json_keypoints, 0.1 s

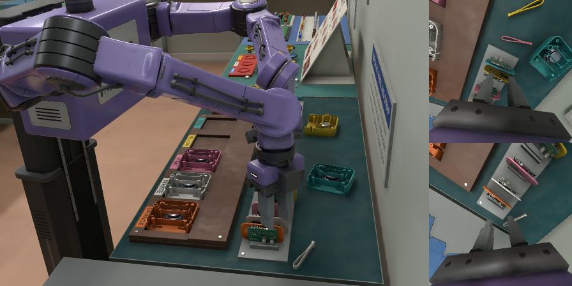R 552 -195 92, 0 0 -100, 57 82 0, 32. L 507 -5 93, 0 -1 -100, 92 40 0, 32. Base. Camera 746 -913 618, -35 82 -44, 93 36 -6
{"right": {"points": [552.9, -194.6, 212.1, 537.4, -216.1, 92.2, 567.3, -173.2, 92.0]}, "left": {"points": [507.7, -4.0, 212.8, 531.4, 5.7, 92.7, 483.5, -14.9, 92.9]}, "base": [0.0, 0.0, 0.000]}

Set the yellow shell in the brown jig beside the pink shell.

{"right": {"points": [552.8, -194.8, 211.7, 537.4, -216.4, 91.8, 567.2, -173.5, 91.6]}, "left": {"points": [571.8, 44.5, 211.6, 597.4, 42.8, 91.5, 545.3, 45.2, 91.7]}}
